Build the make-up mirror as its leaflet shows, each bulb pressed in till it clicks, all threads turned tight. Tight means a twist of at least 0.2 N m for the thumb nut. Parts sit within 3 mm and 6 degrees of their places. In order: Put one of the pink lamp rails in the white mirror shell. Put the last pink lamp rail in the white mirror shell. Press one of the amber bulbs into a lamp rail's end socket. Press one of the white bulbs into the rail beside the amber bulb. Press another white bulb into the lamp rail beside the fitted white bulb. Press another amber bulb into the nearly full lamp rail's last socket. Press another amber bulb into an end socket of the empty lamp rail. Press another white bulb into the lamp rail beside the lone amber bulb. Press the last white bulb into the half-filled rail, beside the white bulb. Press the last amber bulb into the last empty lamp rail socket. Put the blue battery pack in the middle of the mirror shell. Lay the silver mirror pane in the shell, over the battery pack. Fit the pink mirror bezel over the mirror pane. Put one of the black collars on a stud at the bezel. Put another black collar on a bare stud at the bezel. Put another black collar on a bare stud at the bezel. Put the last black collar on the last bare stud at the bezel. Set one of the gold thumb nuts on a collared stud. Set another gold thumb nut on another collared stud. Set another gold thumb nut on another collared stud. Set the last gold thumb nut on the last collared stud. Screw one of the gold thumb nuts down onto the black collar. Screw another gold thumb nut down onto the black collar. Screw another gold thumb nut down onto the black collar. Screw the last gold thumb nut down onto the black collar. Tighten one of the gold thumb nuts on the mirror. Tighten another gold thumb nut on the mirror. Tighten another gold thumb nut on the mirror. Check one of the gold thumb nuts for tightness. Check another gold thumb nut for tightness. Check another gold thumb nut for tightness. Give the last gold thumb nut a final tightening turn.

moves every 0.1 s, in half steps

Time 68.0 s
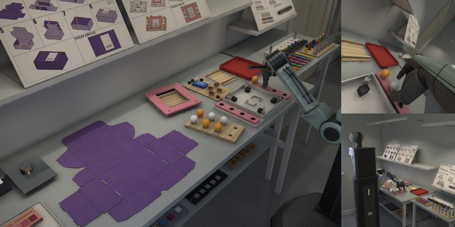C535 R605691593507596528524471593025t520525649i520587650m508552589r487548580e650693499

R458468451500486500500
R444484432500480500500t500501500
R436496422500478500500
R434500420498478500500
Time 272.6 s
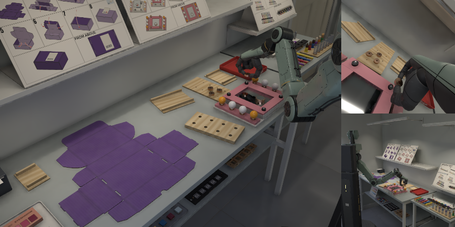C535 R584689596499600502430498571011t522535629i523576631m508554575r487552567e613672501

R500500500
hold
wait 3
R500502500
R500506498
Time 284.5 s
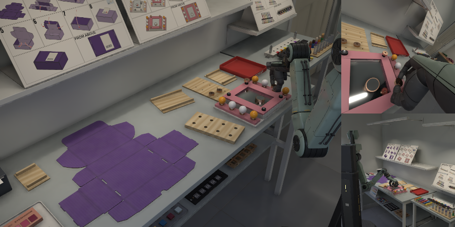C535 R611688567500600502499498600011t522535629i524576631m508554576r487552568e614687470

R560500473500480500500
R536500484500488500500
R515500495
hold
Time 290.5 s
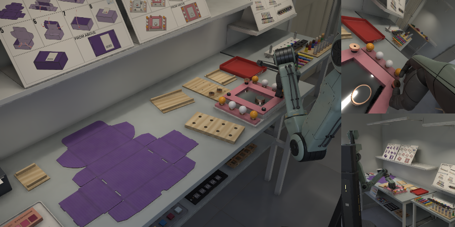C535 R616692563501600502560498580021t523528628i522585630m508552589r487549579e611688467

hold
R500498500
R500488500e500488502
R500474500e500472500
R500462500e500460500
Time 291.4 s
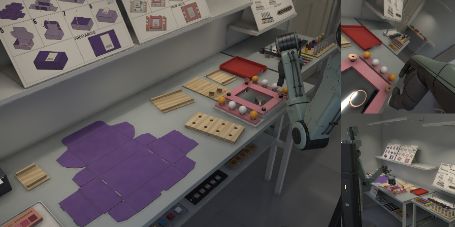C535 R616678563501600502560498580021t523528628i522585630m508552589r487549579e611676468

R500460500e500460502
R500464500e500460500
R500462500e500460500
R500462500e500460500
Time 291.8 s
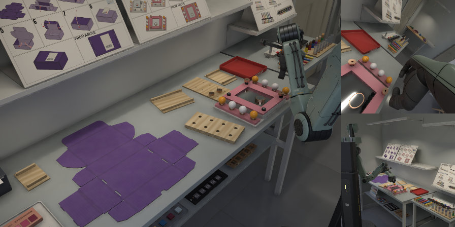C535 R616669563501600502560498580021t523528628i522585630m508552589r487549579e611667468

R500462500e500460500
R500462500e500460500
R500462500e500460500
R500460498e500460500
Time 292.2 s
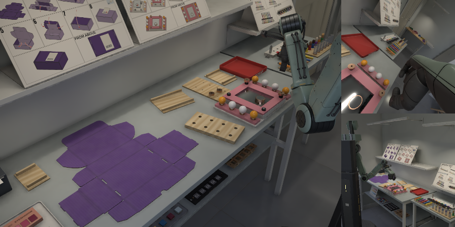C535 R616661563501600502560498580021t523528628i522585630m508552589r487549579e611658468

R500462498e500460498
R500470500e501460494
R500484500e501472494
hold
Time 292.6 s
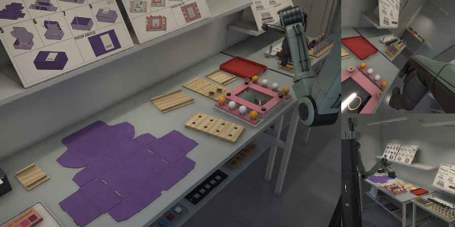C535 R616655563501600502560498580021t523528628i522585630m508552589r487549579e611651467

hold
hold
hold
hold
R485508503500498500500
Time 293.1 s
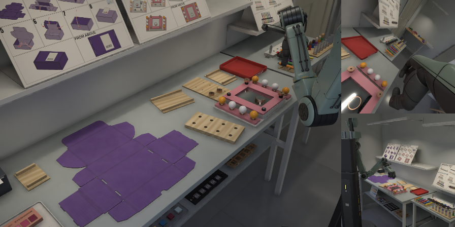C535 R616655563501600502560498580021t523528628i522585630m508552589r487549579e611651467

R466518510500496500500
R444530516500492500500
R428540523500488500500
R418548525500488500500
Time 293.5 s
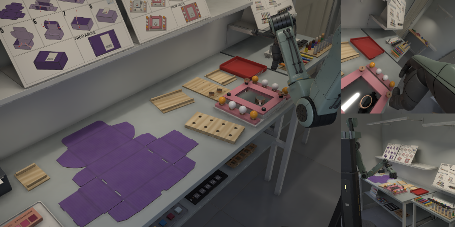C535 R605662566501600501556498583021t523528628i522585630m508552589r487549579e609651467

R413550526500488500500
R412550526500486502500
R412550526502486502500
R412550526502486502500
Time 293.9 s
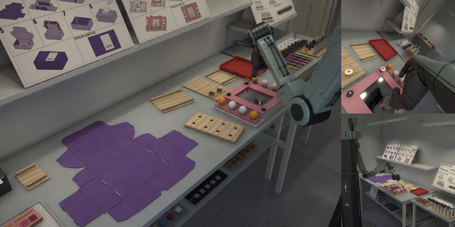C535 R586673571502600501547498588021t523528628i522585630m508552589r487549579e604650468

R412550526502486502500
R411548528502486502500
R411550528502486500500
R411550528502486502500
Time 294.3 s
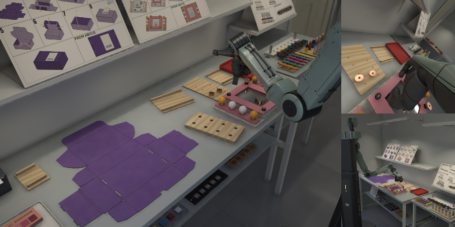C535 R566684577502600501538498593021t523528628i522585630m508552589r487549579e598648473

R412550526500486502500
R416546524502488502500
R422542524502488502500
R439532519502490502500
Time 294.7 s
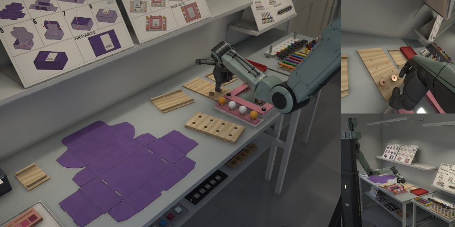C535 R548695582501600501529499596021t523528628i522585630m508552589r487549579e590643479

R459522512502494502500
R480510506502496502500
hold
hold
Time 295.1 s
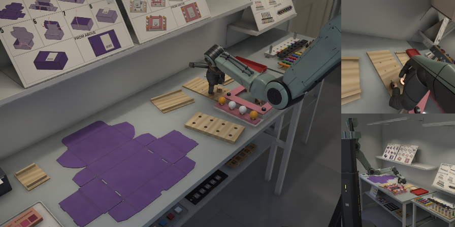C535 R542698583501600501526499597021t523528628i522585630m508552589r487549579e587642481

hold
R500500500
hold
hold
R500510500
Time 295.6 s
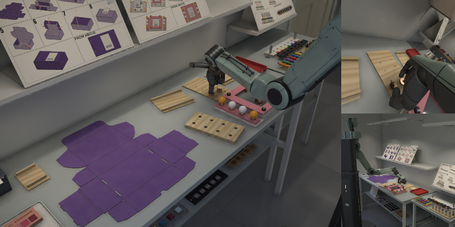C535 R542698583500600501526498597021t523528628i522585630m508552589r487549579e587642481

R500522500
R498530502
R498534500
R500530500
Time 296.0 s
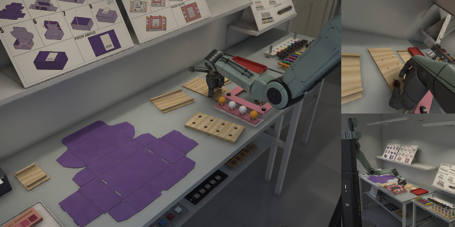C535 R542704584500600501526499597021t523528628i522585630m508552589r487549579e587642482

R502520498
R500508500
hold
hold
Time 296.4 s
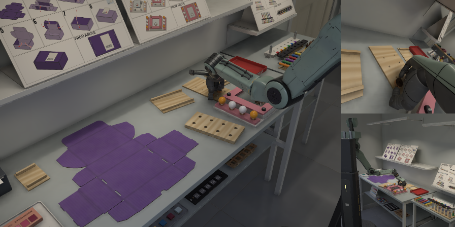C535 R542707584500600502526498597021t523528628i522585630m508552589r487549579e587642482

Rt499501500i500499500
Rt500505500i501496500
hold
Ri500496500
Ri500496500
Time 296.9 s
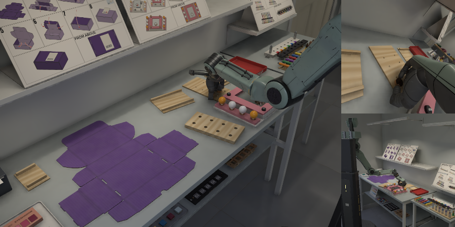C535 R542707584500600502526498597014t523533628i523580630m508552589r487549579e587642482

Ri500496500
Rt499502500i500496500
Rt500503500i501496500
Rt500499500i500499500
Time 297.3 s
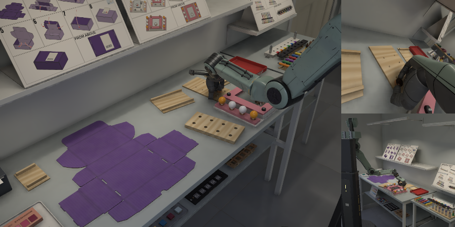C535 R542707584500600502526498597011t522534629i524577630m508552589r487549579e587642482

Rt500501499i500498499m500500498r500500499
Rt500503498i500497498m500499496r500500496
hold
Rt501504499i501496499m500500496r500500496
